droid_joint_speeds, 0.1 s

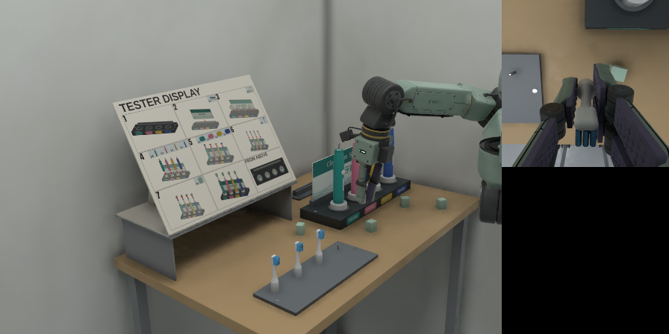R joints 72 102 -61 136 -70 96 69, 556 1 964, 18 1 -98, 0 -100 0, 14. Torso joints 613. Base. Camera -83 1053 1442, 66 -69 -31, -73 -68 -4

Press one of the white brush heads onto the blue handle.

[0.60, 0.03, 0.13, -0.28, 0.13, 0.08, -0.80, 1.00, 0.007, 0.000, 0.000, 0.00]
